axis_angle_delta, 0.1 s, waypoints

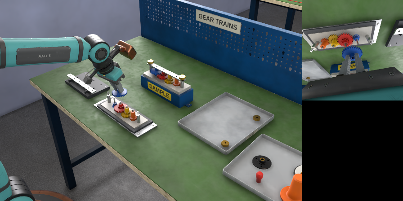R 516 -231 114, 36 -11 -93, 29 96 -1, 15. Camera -459 -861 834, 74 37 -56, 42 -91 -5

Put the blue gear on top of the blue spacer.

position: -0.4 2.5 -1.0; rotation: 0.25 -0.04 -0.97 1.5; gripper: 0.0
